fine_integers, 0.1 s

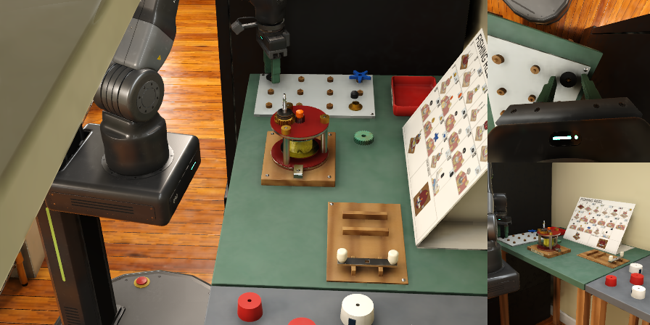R 281 402 21, 0 0 -100, -53 85 0, 48. Base. Camera 729 -1367 1041, -24 78 -58, 96 26 -4
28127,40188,2060,-8619,30201,-41,4813,0,0,0

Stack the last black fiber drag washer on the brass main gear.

28148,40136,2049,-8617,30194,-30,813,11,9,-2
